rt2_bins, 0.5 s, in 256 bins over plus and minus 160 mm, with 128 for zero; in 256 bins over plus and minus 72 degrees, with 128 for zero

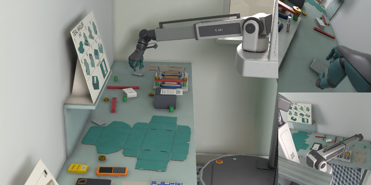R 737 -201 30, 0 0 -100, 40 92 0, 23, tips 17 19 106, 17 77 105, 6 36 86, -8 31 78, -18 32 70. Base. Camera 221 2444 941, 17 -91 -37, -98 -19 0

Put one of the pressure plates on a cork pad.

0 127 127 104 128 128 128 192 128 128 128 128 128 128 128 128 128 128 128 128 128 128 128 128 128 128
